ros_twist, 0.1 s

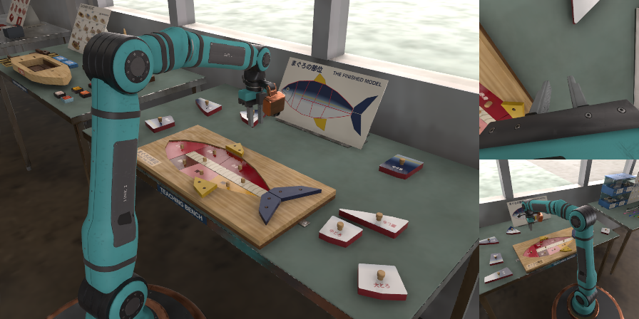R 744 -21 71, 0 -1 -100, 93 -37 0, 32. Base. Camera -371 -709 663, 72 49 -49, 55 -83 -3

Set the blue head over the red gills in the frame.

twist: {linear: {x: 0.223, y: 0.150, z: -0.010}, angular: {x: 0.03, y: 0.05, z: 0.52}}
gripper: {position: 0.032}
cmd_vel: {linear: {x: 0.000, y: 0.000}, angular: {z: 0.00}}
